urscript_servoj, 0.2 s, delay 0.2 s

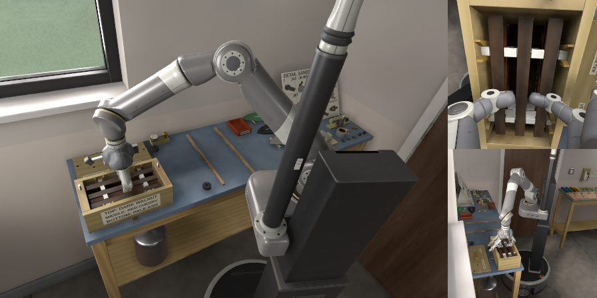R joints -58 45 23 85 -36 65 45, 229 598 99, -3 -2 -100, 92 38 -3, 22, tips 0 -24 158, 30 123 159, 0 21 160, -30 120 161. Torso joints 820. Base. Camera -500 416 866, 75 -17 -63, -13 -99 11
servoj([-1.0144, 0.7834, 0.4045, 1.4785, -0.6233, 1.1368, 0.7929])
rq_move(218)
set_thumb([0.000, -0.024, 0.158])
set_index([0.030, 0.123, 0.159])
set_middle([0.000, 0.021, 0.160])
set_ring([-0.030, 0.120, 0.161])
set_torso([0.820])
set_base([0.000, 0.000, 0.0000])

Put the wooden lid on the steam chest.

servoj([-1.0116, 0.7529, 0.4089, 1.4703, -0.6223, 1.1809, 0.7689])
set_thumb([0.000, -0.025, 0.158])
set_index([0.030, 0.126, 0.156])
set_ring([-0.030, 0.125, 0.156])
set_base([0.000, 0.000, 0.0001])
